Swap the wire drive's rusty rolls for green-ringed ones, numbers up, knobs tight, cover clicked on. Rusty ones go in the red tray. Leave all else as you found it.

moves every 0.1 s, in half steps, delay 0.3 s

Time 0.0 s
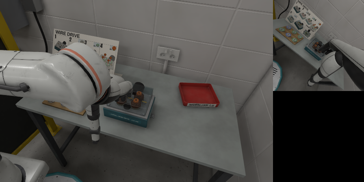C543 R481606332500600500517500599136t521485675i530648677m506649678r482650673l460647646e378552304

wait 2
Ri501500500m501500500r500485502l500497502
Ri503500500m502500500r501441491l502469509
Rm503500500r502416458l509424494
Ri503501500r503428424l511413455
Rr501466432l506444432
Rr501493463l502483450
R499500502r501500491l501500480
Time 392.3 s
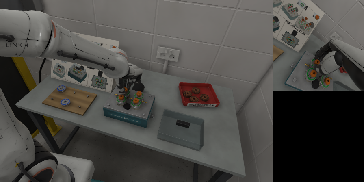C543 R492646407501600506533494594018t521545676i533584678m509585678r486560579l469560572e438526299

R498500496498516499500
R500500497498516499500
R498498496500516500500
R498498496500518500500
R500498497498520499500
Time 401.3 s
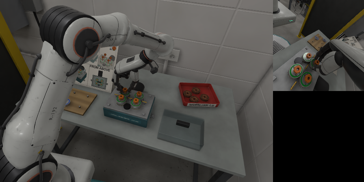C543 R492645406494600501401494511021t521542677i534584678m509584679r486557594l470556585e469544335

Rt501511497r500500496
R500498497500520500500t501511497i499495498m499494497r500500496l501501496
R498498496500562500500m499493498r500500496l501501496
R498498496500592500500t501512497i499494499r500500496
R497496497503602500500t502513497i499493499m500492498r500501496l500501497
R497498497504600498500t502514496i499493498m500492497r500501496l500501497
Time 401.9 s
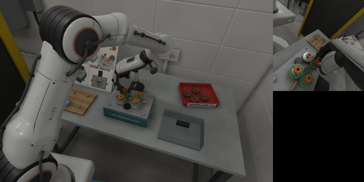C543 R493646406494600501402494517018t521545676i534584678m509585678r486557590l470556581e468543333

R498498496503596497500t502515496r500501496l500501497
R497498497503594497500r499501496l500501497
R495498496503586497500l500501497
R495498496503574497500
R497498497503564497500r500502498l500501499
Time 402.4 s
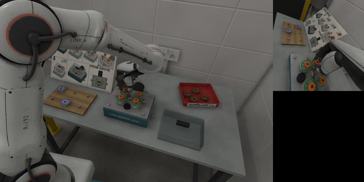C543 R492646407496600504453495588017t521544677i534583678m509584678r486558583l470558575e454530314

R497498497500552497500
R497498497500542497500
R497498497500532497500
R497498497500526497500
R498498499500522497500
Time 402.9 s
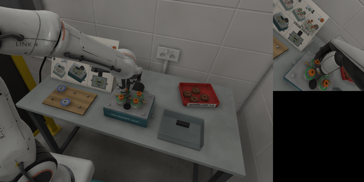C543 R492646407500600506519494598017t520545676i534583678m509585678r486560580l469560572e440527301

R498498499501520498500
R500498497500518500500
R500498497498516499500
R498498499498516499500
R497498497500516500500
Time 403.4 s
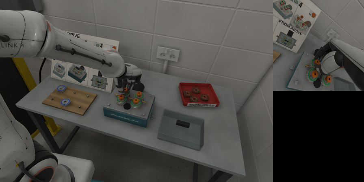C543 R492646406502600506543494590017t520545676i534583678m509585678r486560580l469560572e437526298

R500498497500518500500t503513497i498493498r499501499
R498498499500520500500
R498498499498524499500
R498498499498530499500
R498498499498536499500
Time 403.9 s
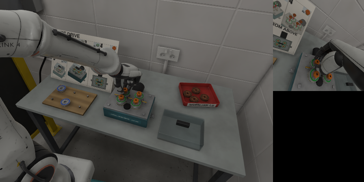C543 R492646406503600505557494582017t521545676i534584678m509585678r486560579l469560572e436526297

R498498499498548499500
R498498499498568499500
R500498500498582499500
R499498502498586499500
R499498502498588499500
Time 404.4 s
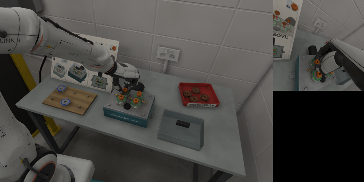C543 R492646406504600504580494559018t522545677i534584678m509585678r485561579l469560572e437526299

R500498500498592499500
R500498500497596500500
R500498500496602502500
R500498500496606502500
R500500500497612500500
